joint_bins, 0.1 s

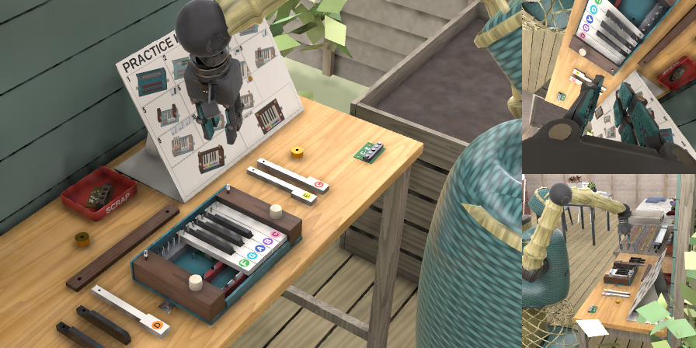R joints 152 5 55 104 -40 -78 139, 575 97 241, 10 -28 -95, 95 32 1, 29. Torso joints 430. Camera -189 1017 1049, 47 -64 -61, -80 -60 0

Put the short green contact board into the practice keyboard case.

134 134 128 141 130 132 134 66 128
